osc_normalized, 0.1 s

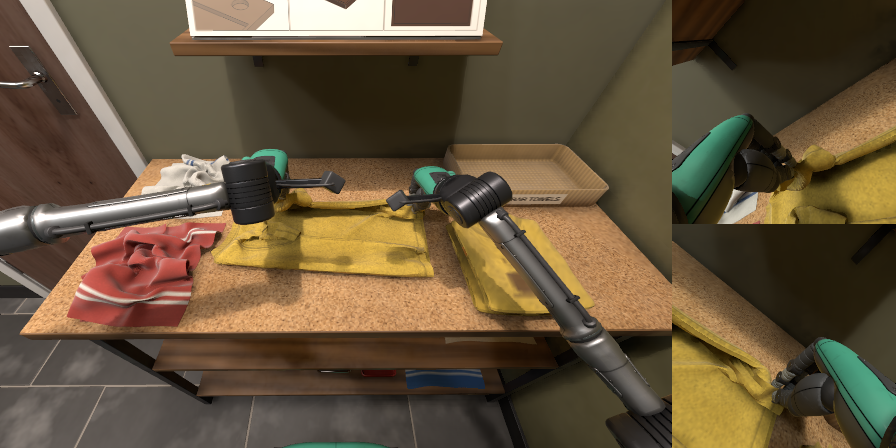R 588 -170 847, 29 1 -96, 96 4 29, 0, tips 15 39 125, 22 52 126, 4 53 126, -13 47 121, -28 49 110. L 573 104 899, 36 4 -93, -93 -10 -36, 0, tips 12 -41 125, 21 -50 126, 2 -50 126, -13 -47 122, -27 -49 109. Base. Head 0 38. Camera 158 0 1256, 68 0 -74, 0 -100 0

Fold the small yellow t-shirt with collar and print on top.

[-0.018, 0.001, -0.009, -0.001, -0.023, -0.001, 1.00, 0.000, 0.000, 0.000, 0.000, 0.000, 0.000, 0.000, 0.000, 0.000, 0.000, 0.000, 0.000, 0.000, 0.000, 0.000, -0.050, 0.002, -0.024, 0.010, -0.020, 0.043, 0.99, 0.000, 0.000, 0.000, 0.000, 0.000, 0.000, 0.000, 0.000, 0.000, 0.000, 0.000, 0.000, 0.000, 0.000, 0.000, 0.000, 0.000, 0.000, 0.000, 0.000]
